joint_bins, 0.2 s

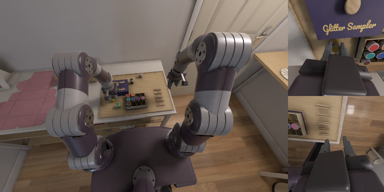R joints 11 9 23 106 1 42 -28, 404 -256 180, 1 1 -100, 28 -96 0, 44. L joints -4 29 27 98 0 26 -12, 443 163 58, 2 0 -100, -27 -96 0, 27. Torso joints 705. Base. Camera 10 -10 746, 51 -7 -86, -13 -99 0

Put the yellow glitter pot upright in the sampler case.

128 128 128 128 128 128 128 119 128 127 128 128 128 129 128 63 128 128 128 128
